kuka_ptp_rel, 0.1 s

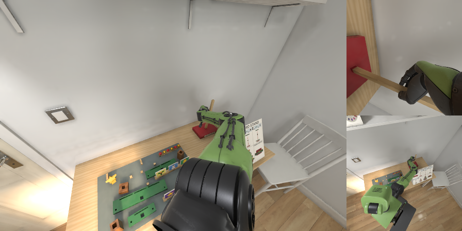R joints -25 72 53 -39 35, 210 -875 215, -51 -75 -42, 84 -54 -5, 10, tips 16 32 124, 25 58 125, 5 57 125, -11 43 56. Torso joints 801. Base. Head -60 39. Camera 93 -76 788, 39 -68 -63, -87 -50 0

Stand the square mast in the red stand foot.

PTP_REL {A1 1.09, A2 -0.57, A3 -0.65, A4 0.32, A5 -1.14}
GRIP(0.0)
